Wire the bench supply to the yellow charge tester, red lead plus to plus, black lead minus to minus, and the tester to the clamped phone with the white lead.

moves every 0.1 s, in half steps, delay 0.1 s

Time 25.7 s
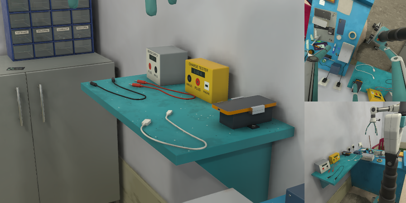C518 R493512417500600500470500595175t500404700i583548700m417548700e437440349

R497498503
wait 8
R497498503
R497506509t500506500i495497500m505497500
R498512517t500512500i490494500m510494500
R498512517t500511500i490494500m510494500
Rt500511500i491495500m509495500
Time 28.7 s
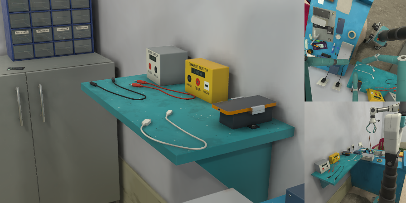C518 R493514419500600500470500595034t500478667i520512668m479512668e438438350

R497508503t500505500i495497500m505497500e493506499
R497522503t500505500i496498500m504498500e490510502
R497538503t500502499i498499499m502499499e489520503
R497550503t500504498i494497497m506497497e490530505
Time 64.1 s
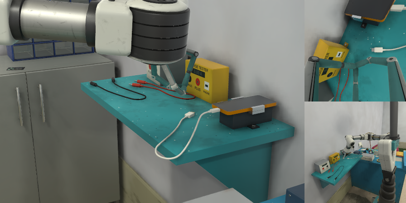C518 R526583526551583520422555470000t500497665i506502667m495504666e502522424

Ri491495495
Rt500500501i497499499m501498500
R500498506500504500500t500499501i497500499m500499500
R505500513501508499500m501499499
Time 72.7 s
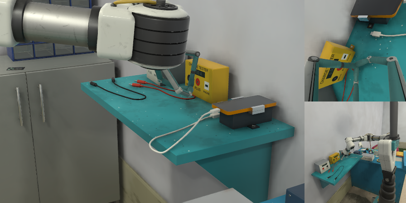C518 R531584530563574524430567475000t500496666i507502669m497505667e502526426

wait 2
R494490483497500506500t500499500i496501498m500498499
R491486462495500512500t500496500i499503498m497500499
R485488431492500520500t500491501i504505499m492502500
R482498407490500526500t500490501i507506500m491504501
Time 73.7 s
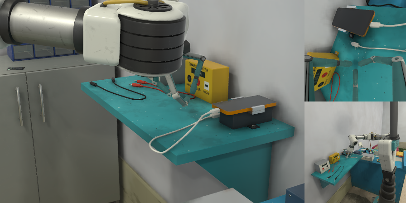C518 R526586508547586518419550470019t500484667i513509668m487508668e499524409

R492524403491500522500i500499500e469498419
R500526418492500517500
R505524442
R508520459
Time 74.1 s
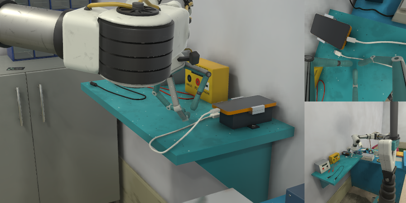C518 R525591491536592514413538468018t500485668i513508668m487508668e493524393

R506512479
hold
R499500499
hold
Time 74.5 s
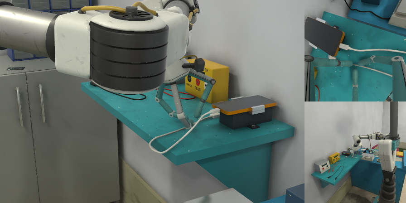C518 R526593488535593513413537468018t500485668i513508668m487508668e492525390

hold
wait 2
R497508503
R497518503
R499520501
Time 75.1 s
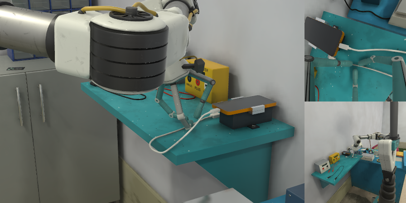C518 R526594488535593513413538468018t500485668i513508668m487508668e492526390

R499514501t500503500i497498500m503499500
R496506502t500506500i495497500m505497500
R494504500
R494504500t500506499i496498500m504498500
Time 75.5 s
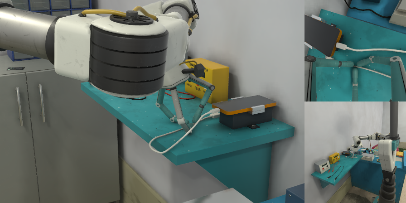C518 R526596488535593513413538468009t500490668i510505667m490505667e492526390

R493504499t500506499i496498500m504498500
Rt500505500i496498501m504498501
R494502500t500504500i496499501m504499501
R492502509500498500500t500505499i496498500m505499500
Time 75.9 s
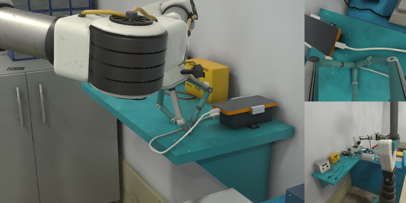C518 R525596488535593513413538468000t500495669i506502668m494502668e491527390

R487502517500496500500t500506499i495498500m505498500
R478502529500492500500t500507499m505498500
R472504539500488500500i494498499m506498499
R469504545500486500500m507497498
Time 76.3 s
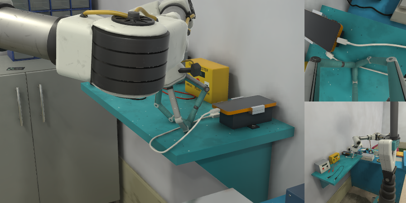C518 R523596491535593515414538464000t500496671i506503669m495503669e493527393

R466504548500484500500t500506497i493497498
R465504549500482500500t500506496i495498497m505498497
R465504549500482500500t500509493i492496494m508496494
R466504548500482500500t500512492i488494492m512494492e511500529
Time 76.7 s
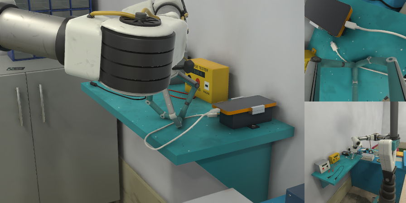C518 R519596498533593518418538458000t500496670i506503669m495503669e494528396

R468504547499482499500t500512492i488493492m512493492
R469502542499484499500
R473502538500488500500
R478502529
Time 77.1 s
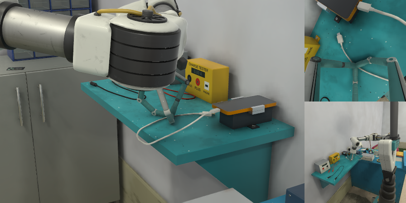C518 R513596506531593521423538449000t500497668i505503668m495503668e497528403

R482502522500496500500
hold
hold
hold
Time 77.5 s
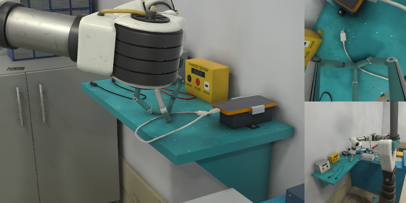C518 R512596509531593521423537448000t500497668i505503668m495503668e497528405

hold
R492502512
R487502520
R480500530
R476500538
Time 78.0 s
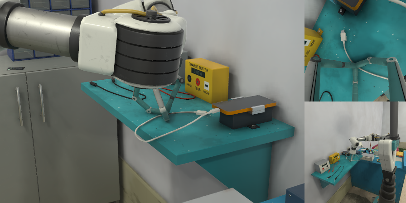C518 R511596510531593521423537448000t500497668i505503668m495503668e498528408

R475500539
R477500536
R481500529
R487500520i489493493
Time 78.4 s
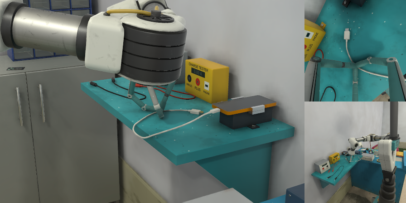C518 R507596516531593521423537448000t500497668i505503668m495503668e499529413

Rt500505495i493496495m507496495
R495500506t500495498i502501498m499501498
Rt500488499i507504499m493504499
Ri509505501m491505500
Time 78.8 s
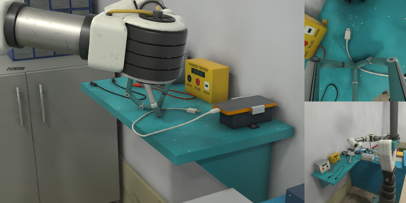C518 R506596518531593521423537448000t500495667i505503667m495503667e500529416

Ri506503501
Ri504502501m496503501
Ri502502501m497502501
Ri502502502m498502502
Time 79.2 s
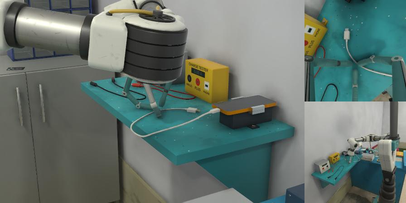C518 R506596518531593521423537448017t500485667i513507667m487507666e500529416

R499498501
R499494501
R507478498
R514462497501506499500
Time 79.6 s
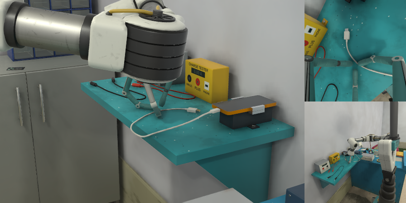C518 R506595518531593521423537448019t500485667i514508668m486508668e500529416

R525454493503518497500i499500500m501500500
R532458492503530494500i499499499m501499499
R536468490504538493500i499499499m501499499
R535474492503542491500
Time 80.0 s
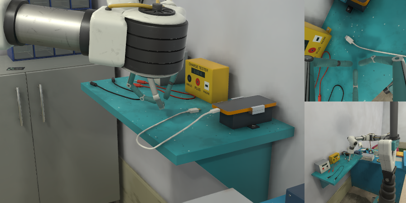C518 R511589517535592519419539457019t500485667i514508668m486508668e500526416

R532480492503544491500
R529484492501544490500e505488524
R529488492501544490500e505488524
R527488492501542490500
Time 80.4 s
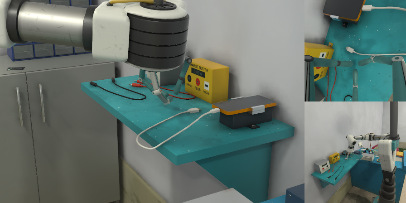C518 R517586514543590510413544479019t500485667i514508667m486508667e501524420

R521492495500538492500
R515494495501534493500
R510498498500526494500
R504500498500518494500
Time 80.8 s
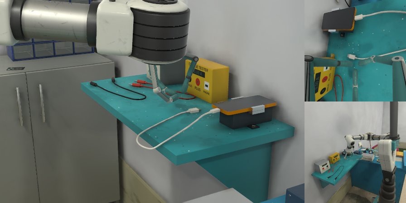C518 R521585513547588502412547496019t500485667i514508667m486508667e502523424

R500500500500510497500
hold
hold
hold
